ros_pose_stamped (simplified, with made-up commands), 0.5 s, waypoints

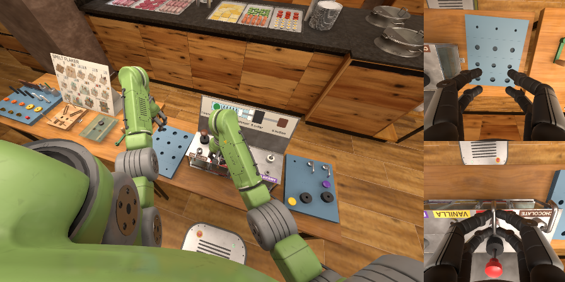R 421 79 190, 0 0 -100, 3 100 0, 3, tips 18 -10 146, 18 9 146, -18 9 146, -18 -10 146. L 487 416 230, 0 0 -100, 4 100 0, 44, tips 18 30 146, 18 -30 147, -18 -30 147, -18 30 147. Base. Camera 101 22 829, 52 15 -84, 28 -96 0
right_pose: {position: {x: 0.4208, y: 0.0786, z: 0.1902}, orientation: {x: 0.013, y: 1.000, z: 0.000, w: 0.001}}
right_gripper: {position: 0.0028}
right_thumb: {thumb_x: 0.0184, thumb_y: -0.0098, thumb_z: 0.1459}
right_index: {index_x: 0.0184, index_y: 0.0090, index_z: 0.1462}
right_middle: {middle_x: -0.0184, middle_y: 0.0092, middle_z: 0.1460}
right_ring: {ring_x: -0.0184, ring_y: -0.0099, ring_z: 0.1460}
left_pose: {position: {x: 0.4866, y: 0.4156, z: 0.2295}, orientation: {x: 0.020, y: 1.000, z: 0.000, w: 0.001}}
left_gripper: {position: 0.0439}
left_thumb: {thumb_x: 0.0181, thumb_y: 0.0302, thumb_z: 0.1464}
left_index: {index_x: 0.0184, index_y: -0.0297, index_z: 0.1467}
left_middle: {middle_x: -0.0184, middle_y: -0.0300, middle_z: 0.1467}
left_ring: {ring_x: -0.0184, ring_y: 0.0297, ring_z: 0.1465}
base: {forward: 0.0000, left: 0.0000, turn_left: 0.000}

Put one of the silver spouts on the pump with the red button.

right_pose: {position: {x: 0.4210, y: 0.0781, z: 0.1884}, orientation: {x: 0.013, y: 1.000, z: 0.000, w: 0.001}}
right_gripper: {position: 0.0050}
right_thumb: {thumb_x: 0.0183, thumb_y: -0.0109, thumb_z: 0.1460}
right_index: {index_x: 0.0184, index_y: 0.0101, index_z: 0.1462}
right_middle: {middle_x: -0.0184, middle_y: 0.0103, middle_z: 0.1460}
right_ring: {ring_x: -0.0184, ring_y: -0.0110, ring_z: 0.1461}
left_pose: {position: {x: 0.4864, y: 0.4157, z: 0.2295}, orientation: {x: 0.020, y: 1.000, z: 0.000, w: 0.001}}
left_thumb: {thumb_x: 0.0181, thumb_y: 0.0303, thumb_z: 0.1463}
left_index: {index_x: 0.0184, index_y: -0.0298, index_z: 0.1467}
left_middle: {middle_x: -0.0184, middle_y: -0.0301, middle_z: 0.1467}
left_ring: {ring_x: -0.0184, ring_y: 0.0298, ring_z: 0.1465}
base: {forward: 0.0001, left: 0.0000, turn_left: 0.000}
